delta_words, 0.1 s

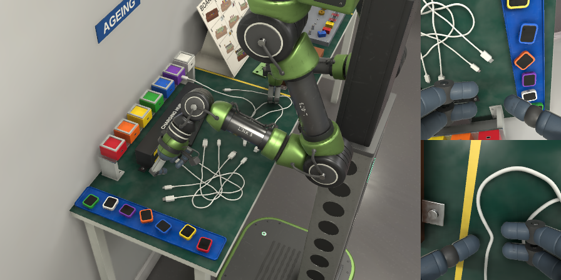R 225 1292 1457, 1 100 6, -16 6 -99, 21, tips 0 -20 129, 12 18 130, -12 18 130. L -114 1119 967, -15 98 14, -69 0 -73, 25, tips 0 22 130, 12 -21 131, -12 -21 131. Base. Camera 1292, 0 72 69, 100 0 0

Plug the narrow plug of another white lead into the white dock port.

R left 10 up 25 away 3 open 1t500500500i500500500m500501501 L right 0 open 1t500500500i500500500m500500500
